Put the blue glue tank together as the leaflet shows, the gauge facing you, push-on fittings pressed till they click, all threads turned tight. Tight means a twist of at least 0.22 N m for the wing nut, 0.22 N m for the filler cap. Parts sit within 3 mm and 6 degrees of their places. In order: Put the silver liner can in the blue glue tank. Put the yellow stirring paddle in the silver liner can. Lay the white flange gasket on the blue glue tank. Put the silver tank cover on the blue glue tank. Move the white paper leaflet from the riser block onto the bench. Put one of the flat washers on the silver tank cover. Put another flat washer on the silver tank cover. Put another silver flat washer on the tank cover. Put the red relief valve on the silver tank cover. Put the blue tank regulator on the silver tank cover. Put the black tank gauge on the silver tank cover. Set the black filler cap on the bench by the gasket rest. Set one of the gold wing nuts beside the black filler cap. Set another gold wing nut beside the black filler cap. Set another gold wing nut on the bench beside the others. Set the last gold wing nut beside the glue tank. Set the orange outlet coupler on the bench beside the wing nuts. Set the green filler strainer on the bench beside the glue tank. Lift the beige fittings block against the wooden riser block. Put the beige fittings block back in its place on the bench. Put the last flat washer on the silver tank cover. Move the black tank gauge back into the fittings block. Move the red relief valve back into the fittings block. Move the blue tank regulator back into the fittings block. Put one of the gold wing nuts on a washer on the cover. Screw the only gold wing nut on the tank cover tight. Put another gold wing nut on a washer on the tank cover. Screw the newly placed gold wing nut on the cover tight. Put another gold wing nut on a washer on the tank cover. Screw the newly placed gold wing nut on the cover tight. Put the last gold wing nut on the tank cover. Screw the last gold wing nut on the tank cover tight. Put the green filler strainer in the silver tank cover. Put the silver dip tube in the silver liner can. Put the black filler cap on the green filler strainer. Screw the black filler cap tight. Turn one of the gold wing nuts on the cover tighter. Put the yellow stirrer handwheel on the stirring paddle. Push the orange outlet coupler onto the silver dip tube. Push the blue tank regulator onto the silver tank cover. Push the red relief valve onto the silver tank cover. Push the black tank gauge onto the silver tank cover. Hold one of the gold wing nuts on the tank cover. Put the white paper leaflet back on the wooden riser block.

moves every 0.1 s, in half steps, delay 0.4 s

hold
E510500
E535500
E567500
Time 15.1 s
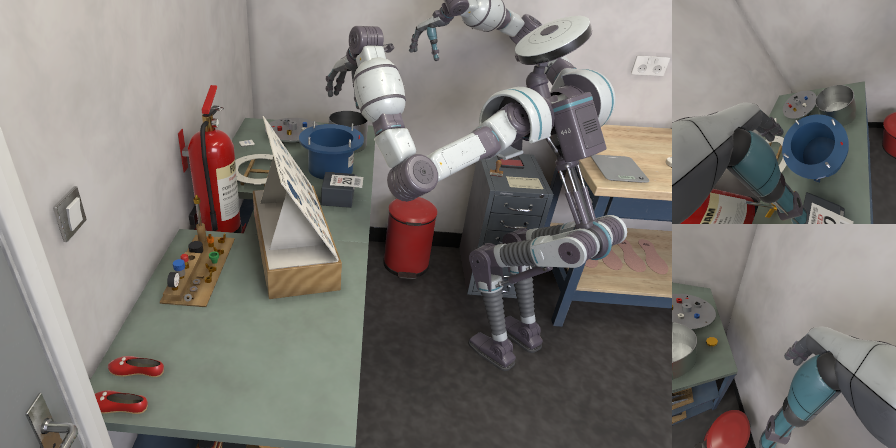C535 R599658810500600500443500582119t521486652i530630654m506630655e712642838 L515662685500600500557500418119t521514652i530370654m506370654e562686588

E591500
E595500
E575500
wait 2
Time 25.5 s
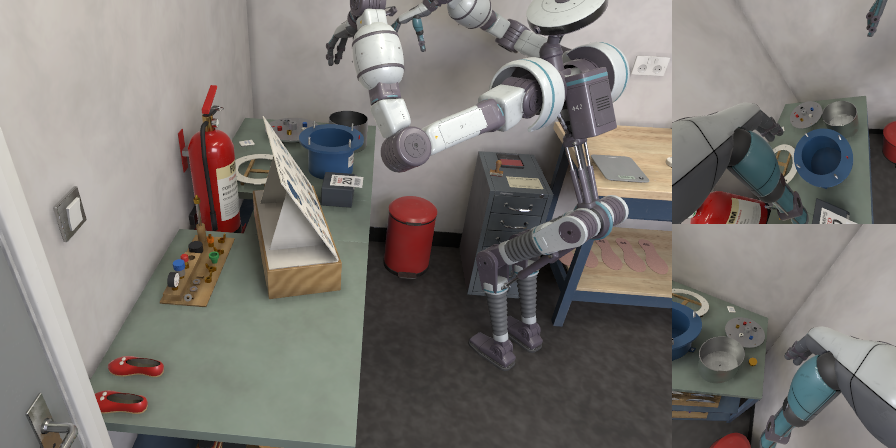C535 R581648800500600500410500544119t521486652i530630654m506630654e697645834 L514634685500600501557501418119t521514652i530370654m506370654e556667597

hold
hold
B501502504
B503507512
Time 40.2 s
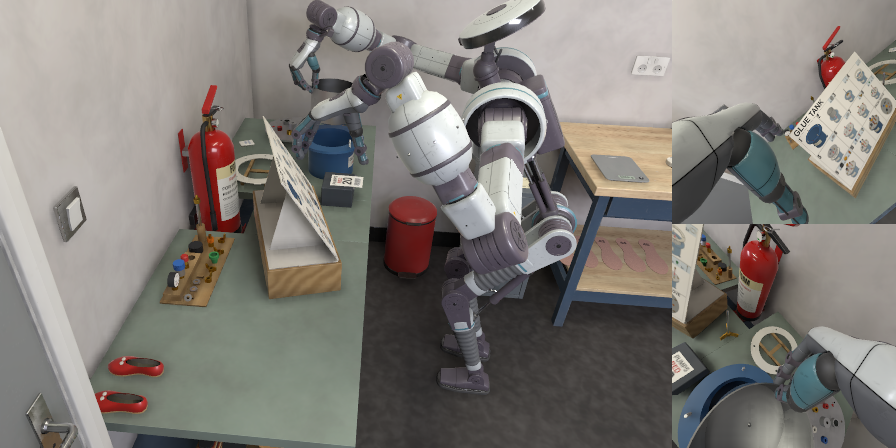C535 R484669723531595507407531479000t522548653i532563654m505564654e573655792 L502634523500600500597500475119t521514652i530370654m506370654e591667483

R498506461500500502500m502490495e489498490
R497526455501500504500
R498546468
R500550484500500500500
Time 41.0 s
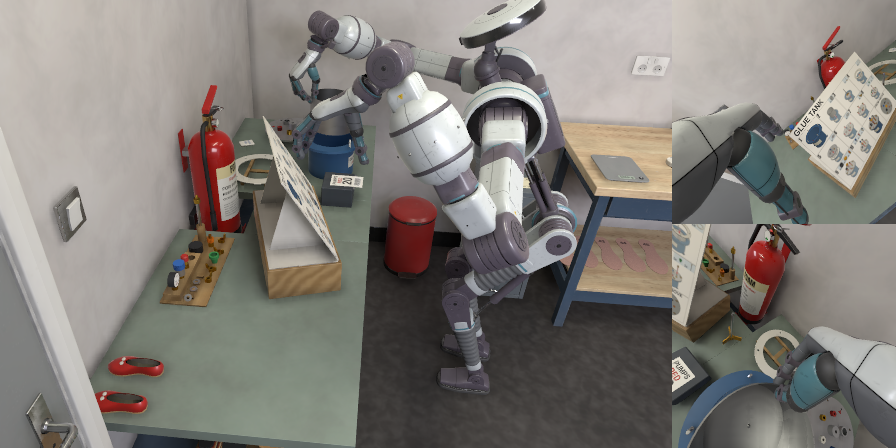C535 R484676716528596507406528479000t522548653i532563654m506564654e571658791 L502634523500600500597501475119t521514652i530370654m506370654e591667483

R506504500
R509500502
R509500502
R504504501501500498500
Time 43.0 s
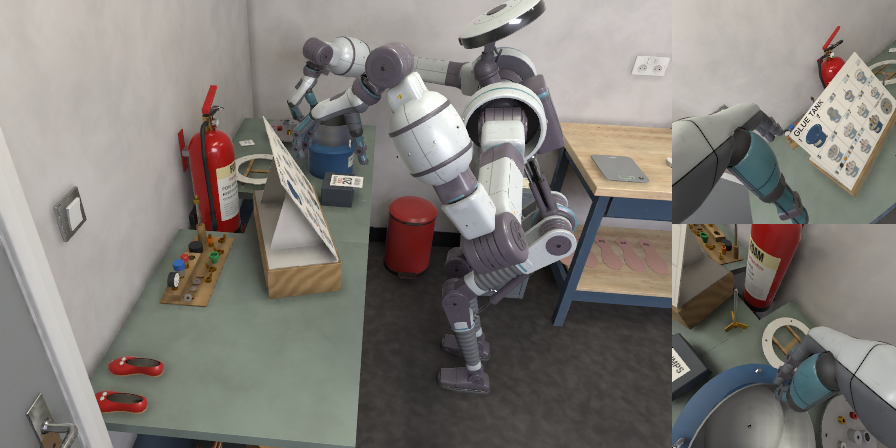C535 R483697715533594508408534479000t522548653i532563654m506564654e571667790 L502634523500600500597501475119t521514652i530370654m506370654e591667483

hold
Ri496482492m501489494
hold
R502500500500500500500t503522492i496486494m500492496
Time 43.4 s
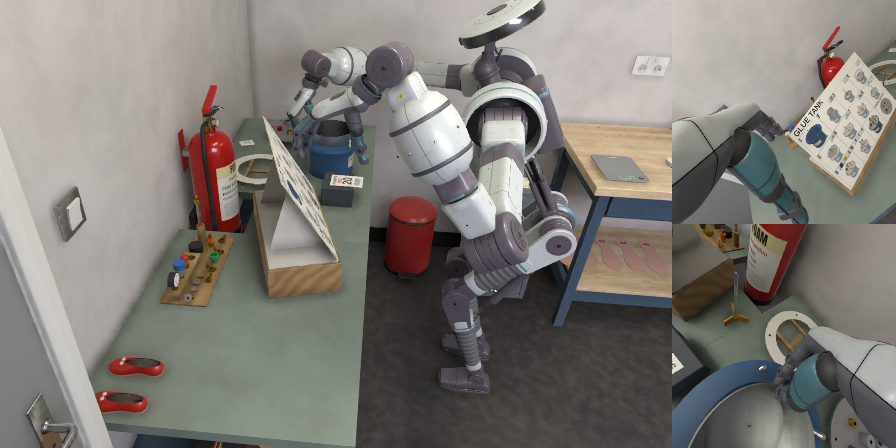C535 R483708715535593509409536479000t522548653i532563654m506564654e572672789 L502634523500600500597501475119t521514652i530370654m506370654e591667483

Rt500508498i495496498m500497499
Rt499500500i497502500m499500500
Rm500501500
Rt500500499i501501500m500502500
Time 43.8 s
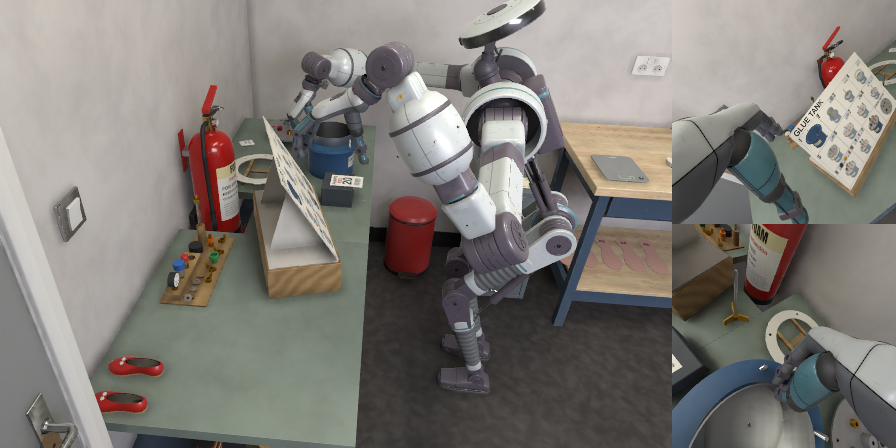C535 R483709715535593509409536479000t523547653i536561654m507564654e572673789 L502634523500600500597501475119t521514652i530370654m506370654e591667483

R500498498i500501499
Rt500498500i500503500m500503500
Rt500493500i499510500m500509500
Rt500494500i499509501
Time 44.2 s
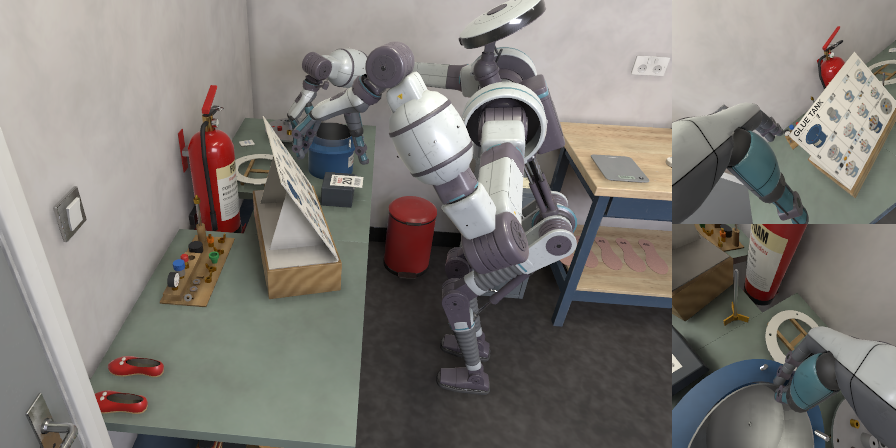C535 R483709715534593509409535479000t522545654i533564654m506565654e573673790 L502634523500600500597501475119t521514652i530370654m506370654e591667483

Rt500497500i498507500
Rm500503500
Ri498502500
R500496500
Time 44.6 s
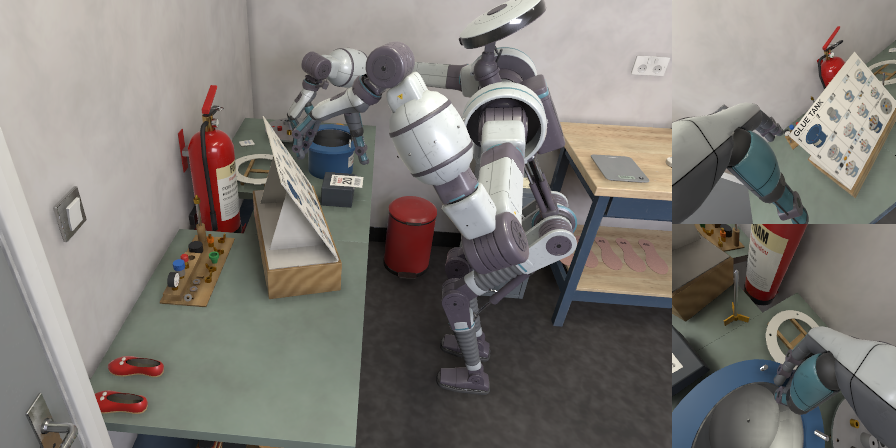C535 R483709715535593509409536479002t522545653i533566654m506567654e572673789 L502634523500600500597501475119t521514652i530370654m506370654e591667483

R500476500
R500454500t499500500
R500444500
R500450500e491472498
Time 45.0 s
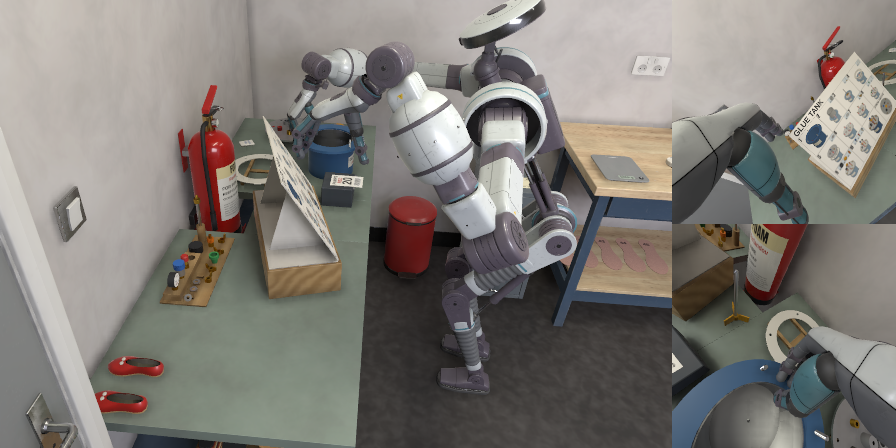C535 R483709715535593509409536479014t522540653i531575654m506575654e572673789 L502634523500600500597501475119t521514652i530370654m506370654e591667483

R500470500e496478501
hold
hold
hold
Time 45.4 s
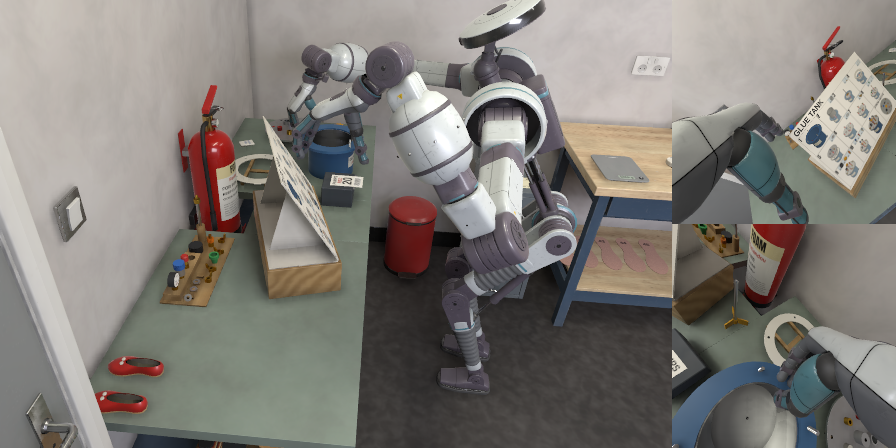C535 R483703715535593509409536479015t522540653i530575654m506575654e571670789 L502634523500600500597501475119t521514652i530370654m506370654e591667483

hold
hold
Rt500499500i500503501m500499500
Rt500488503i499516504m500493495
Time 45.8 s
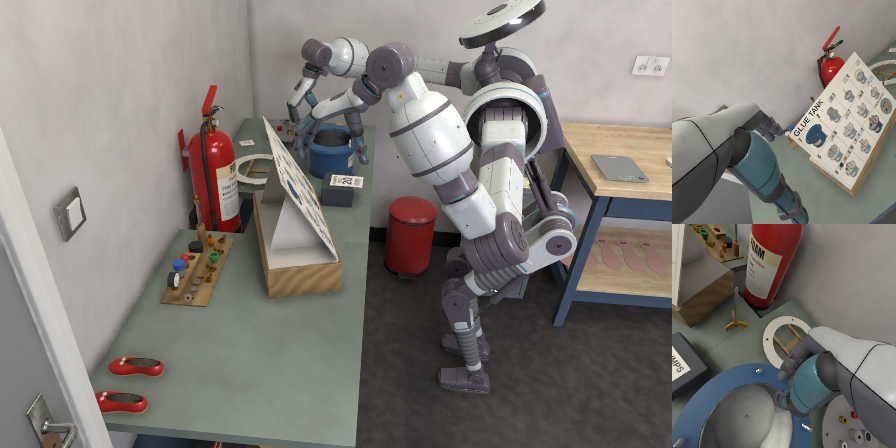C535 R483698715535593509409536479015t521540653i530575654m506575654e571667789 L502634523500600500597501475119t521514652i530370654m506370654e591667483

Rt500468503i496535503m501478471
Rt500454500i494543499m502481453
Rt501459497i493538495m502490451
Rt500473495m501498470
Rt500488497
Rm500500493
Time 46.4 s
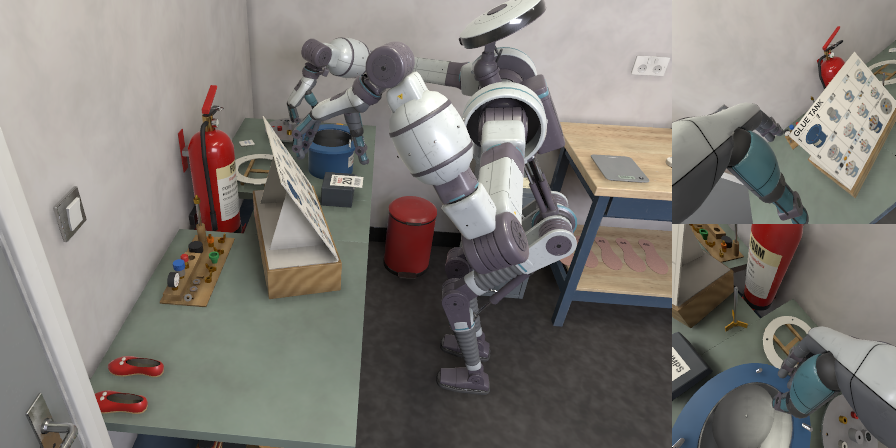C535 R483698715535593509409536479030t521529656i529592658m506566646e571667789 L502634523500600500597501475119t521514652i530370654m506370654e591667483

hold
Rm500501497
hold
R500498500t500501501i499493502
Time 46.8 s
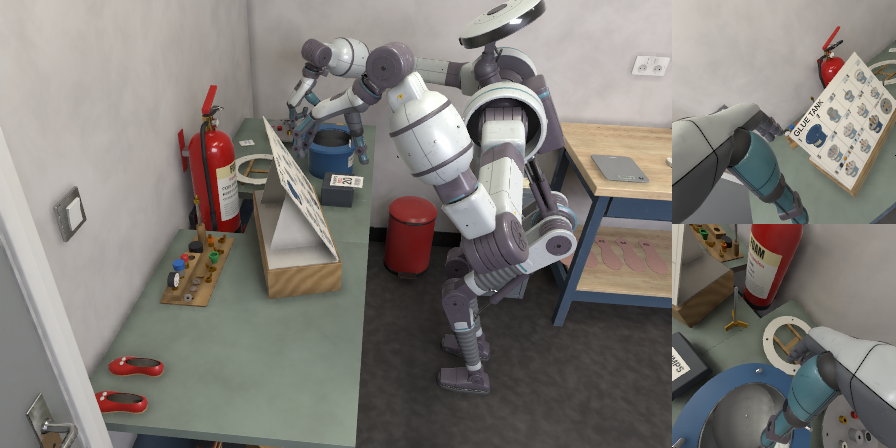C535 R483698715535593509409536479082t521489653i522628653m508554598e571667789 L502634523500600500597501475119t521514652i530370654m506370654e591667483

R496482493500500502500t500504501i499490502
R493460481499498504500t500508501i500487501
R482448455498494509500t500510501i500488500
R473452428497490513500t500512501i500490500
R466464408494486518500i500490500
